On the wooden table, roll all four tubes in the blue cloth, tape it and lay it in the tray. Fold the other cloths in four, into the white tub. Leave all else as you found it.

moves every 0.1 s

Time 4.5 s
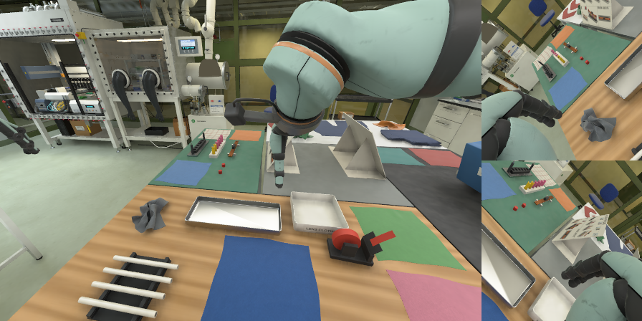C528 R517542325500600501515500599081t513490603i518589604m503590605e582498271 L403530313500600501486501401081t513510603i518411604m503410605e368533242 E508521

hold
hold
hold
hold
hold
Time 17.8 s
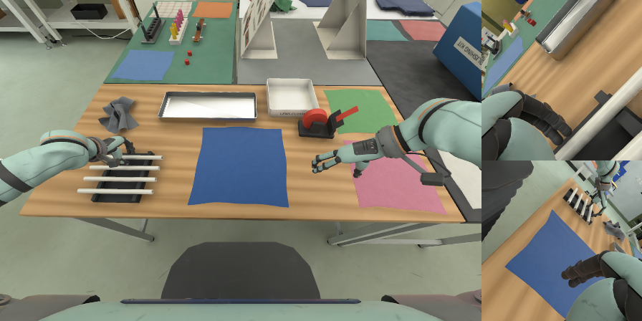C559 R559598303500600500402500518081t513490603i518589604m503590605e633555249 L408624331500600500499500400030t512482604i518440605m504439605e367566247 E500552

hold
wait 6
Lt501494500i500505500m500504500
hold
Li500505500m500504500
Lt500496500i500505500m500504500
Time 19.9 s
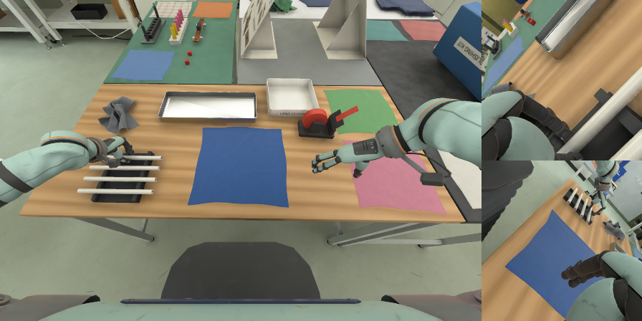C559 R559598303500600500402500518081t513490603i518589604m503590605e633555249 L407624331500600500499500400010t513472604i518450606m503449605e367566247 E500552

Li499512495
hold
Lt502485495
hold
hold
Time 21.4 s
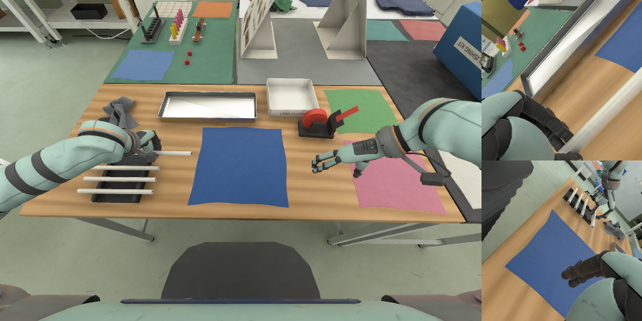C559 R559598303500600500402500518081t513490603i518589604m503590605e633555249 L438614329500600500498500400009t513472604i517450605m503449605e376575263 E500552

L551498495
L551499495
L551498495
L551498495500501500500
L550499495
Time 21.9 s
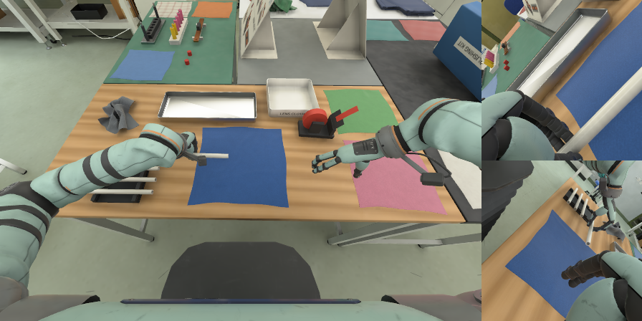C559 R559598303500600500402500518081t513490603i518589604m503590605e633555249 L466614327500600500497500400009t513472604i517450605m503449605e396587281 E500552

L550498495500501499500
L550498496
L549500495
L544506495
L536512496500501500500
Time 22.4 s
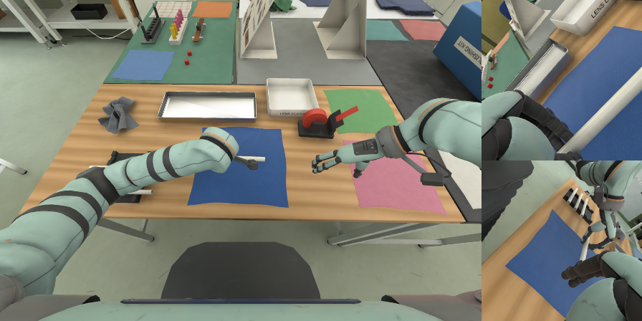C559 R559598303500600500402500518081t513490603i518589604m503590605e632555249 L493616325500600500497500400009t513472604i517450605m503449605e421594291 E500552

L520518497
L505521498
L499516499
L498509500
L498504500
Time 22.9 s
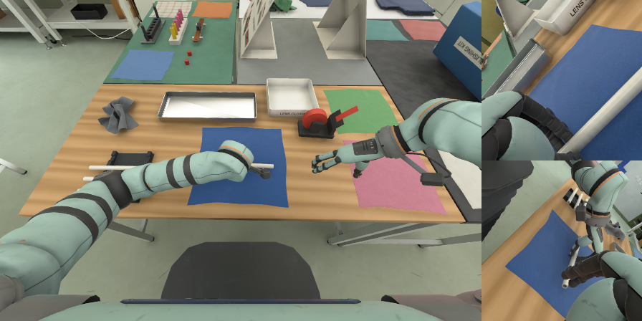C559 R559598303500600500402500518081t513490603i518589604m503590605e632555249 L499625324500600500496500400009t513472604i517450605m503449605e426596290 E500552

hold
hold
hold
hold
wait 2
L498499499
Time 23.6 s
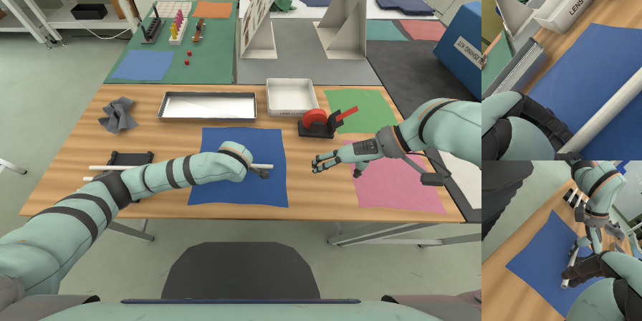C559 R559598303500600500402500518081t513490603i518589604m503590605e632555249 L499625324500600500496500400009t513472604i517450605m503449605e425596290 E500552

hold
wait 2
L499499499500499500500
L499501499
L500502499500498500500
L500503499501497500500
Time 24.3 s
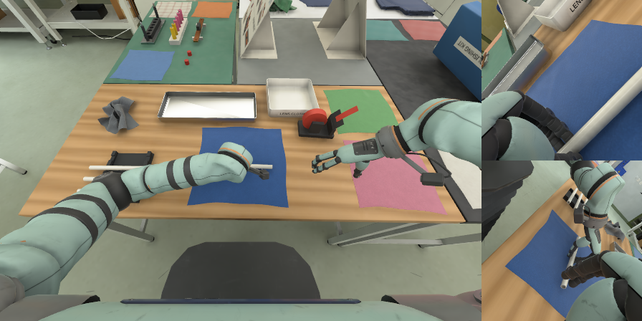C559 R559598303500600500402500518081t513490603i518589604m503590605e632555249 L499626324500600500498499400009t513472604i517450605m503449605e425597289 E500552

L499502499
hold
L499499499
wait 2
L499500499t502486495i500510496m500503498
Lt501494498i500503499m500499500
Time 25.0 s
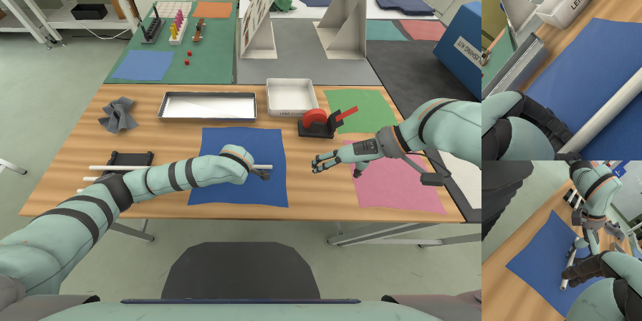C559 R559598303500600500402500518081t513490603i518589604m503590605e632555249 L499627324500600501499501400009t513472604i517451605m503449605e426598289 E500552

Lt500504500i501495500m500495501
Lt500507500i500492500m500493501
L499499499t500507500i500491500
Lt500507500i500492500m500495500
Lt500504500i500494500
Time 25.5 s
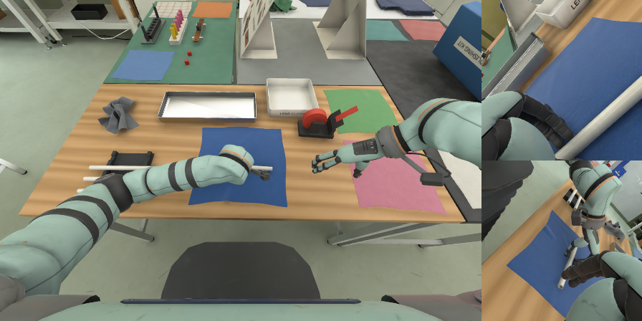C559 R559598303500600500402500518081t513490603i518589604m503590605e632555249 L499627324500600500499500400023t512479604i517443605m503443605e426598289 E500552

Lt500501500m500497500
Li500497501
Lt501495499i500501500m500501500
Lt501489498i500506499m500504499
Lt502484496i500510498m500506499
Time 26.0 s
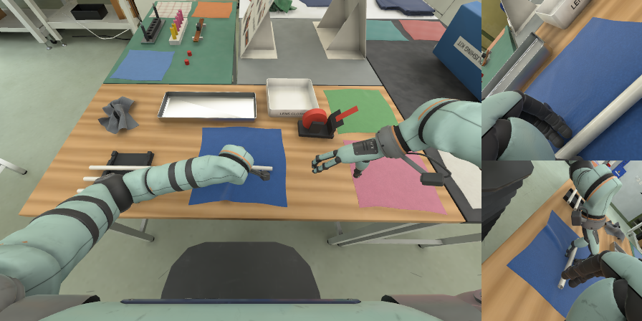C559 R559598303500600500402500518081t513490603i518589604m503590605e632555249 L499627324500600500499500400018t513474603i517443604m503443604e426598289 E500552

hold
Lt499508502i500497501m500498501
R499498499 L499496499t499514503i500493502m500494501
L499490499t499516502i500492501m500494501
L497481499t500508501i500496501m500497501
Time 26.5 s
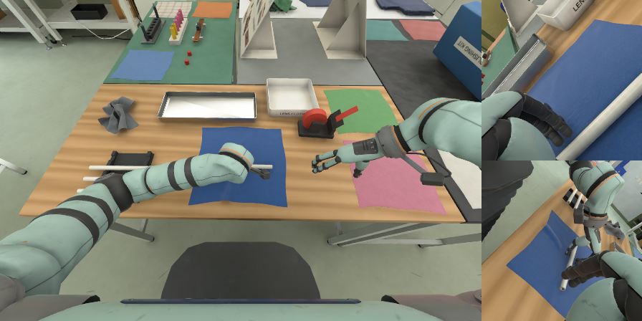C559 R559598303500600500402500518081t513490603i518589604m503590605e632555249 L498625324500600500499500400030t513482605i518440605m503440605e426598289 E500552

L494471499t500501500i500499500e500494506
L481472498i500501500m500501500e488493504
L463482498
L451491497
L447495497t500499500
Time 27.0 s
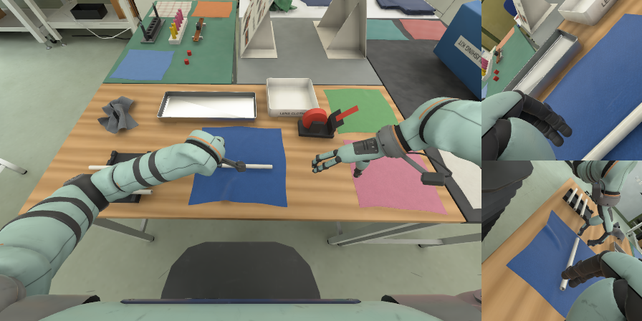C559 R559598303500600500402500518081t513490603i518589604m503590605e632555249 L481615324500600501499501400029t513482605i518440606m503440606e413594287 E500552

L447498497
L448499497
L448498498
L448498498499500500500
L448498497
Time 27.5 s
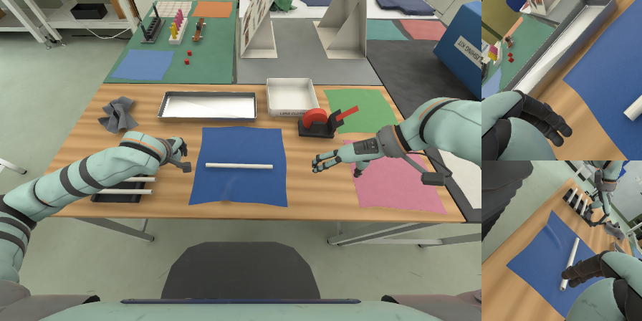C559 R559598303500600500402500518081t513490603i518589604m503590605e633555249 L453614323500600500499500400028t513481605i518440606m503440606e387586272 E500552

L448498497
L448498497
L448498497
L448498498
L448498498
